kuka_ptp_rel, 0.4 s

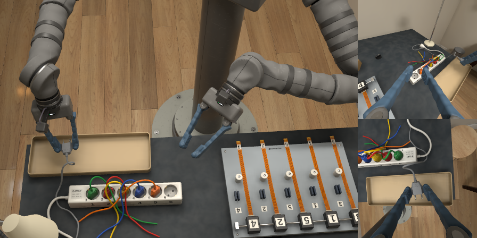R joints 72 16 -67 54 -136 94 -37, 716 -93 99, 15 24 -96, 68 -73 -8, 34. L joints 34 57 -45 132 41 -80 -101, 573 232 200, 84 -13 -53, -15 -99 0, 26. Camera 1077 498 1248, -45 -28 -85, -55 83 3

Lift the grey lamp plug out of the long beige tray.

R: PTP_REL {A1 -3.37, A2 0.34, A3 7.02, A4 7.11, A5 4.79, A6 -8.27, A7 -0.30}
R: GRIP(24.1)
